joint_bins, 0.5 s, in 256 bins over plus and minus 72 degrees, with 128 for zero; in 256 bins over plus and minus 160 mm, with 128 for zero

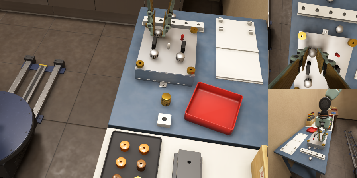R joints -9 52 94 0 33 99, 857 124 86, 0 0 -100, 100 0 0, 29. Torso joints 227. Camera 916 -806 782, -10 66 -74, 99 17 1

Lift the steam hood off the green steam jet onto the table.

128 127 128 128 129 128 0 128
